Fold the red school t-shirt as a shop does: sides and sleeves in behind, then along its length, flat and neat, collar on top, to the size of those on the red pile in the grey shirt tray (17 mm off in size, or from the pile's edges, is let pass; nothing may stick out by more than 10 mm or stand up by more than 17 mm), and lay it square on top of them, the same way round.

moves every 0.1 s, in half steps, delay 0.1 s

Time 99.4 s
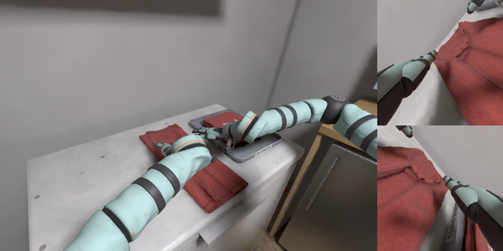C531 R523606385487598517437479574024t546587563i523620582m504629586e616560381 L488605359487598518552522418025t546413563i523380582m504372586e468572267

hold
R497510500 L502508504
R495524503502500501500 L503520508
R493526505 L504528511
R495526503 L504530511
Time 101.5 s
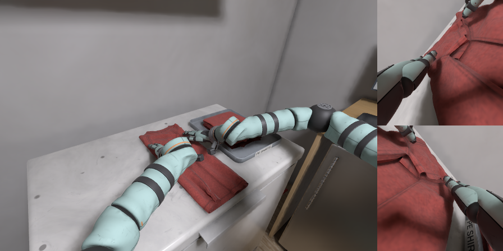C531 R514617396487598518437478574024t546587563i522620581m503628587e609568379 L481617371487598518552522418025t546413563i522379581m504371586e472579273

R503514497 L503514497
R501504498m501500500 L501502498m500501500
R500488500m501500499 L500486500m500501501
R500472503m501500499e497480500 L499468502i501501502m500502502
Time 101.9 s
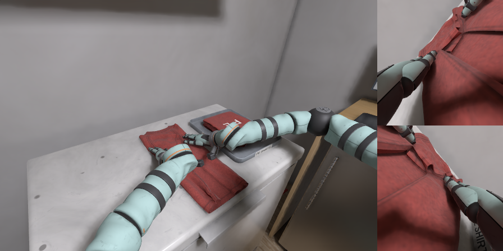C531 R514620395486597519437477574025t546587563i522620581m503629586e609570379 L482620370486597518552523418026t546413563i522378580m504370584e472581273

R494458510m501500498 L495458509e502474513
R486456520m500500499 L487458518
R474474533m500499500 L474472533i500500499
R467498545m499503496 L468496544i500500499
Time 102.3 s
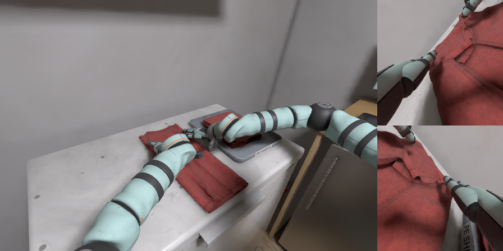C531 R512613398487597518437478574023t546587563i522620581m504626589e608565379 L480613373487597518552522418025t546413563i523379582m504372586e472576275

R477520533 L478520532
R494534510 L494536510
R501532498m500503496 L501534498
R503526497 L503524497
